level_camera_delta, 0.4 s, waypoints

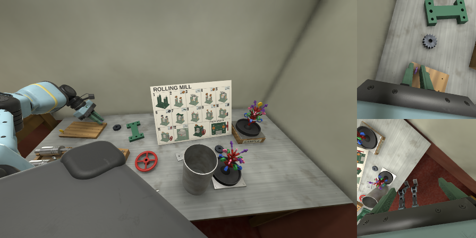R 462 138 112, 0 100 0, 81 0 -59, 110. L -468 478 531, 46 89 3, 8 0 -100, 17. Base. Head 36 41. Camera 522, 0 66 75, 100 0 0

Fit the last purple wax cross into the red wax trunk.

R500500500 L500500500500500500483 B500500500
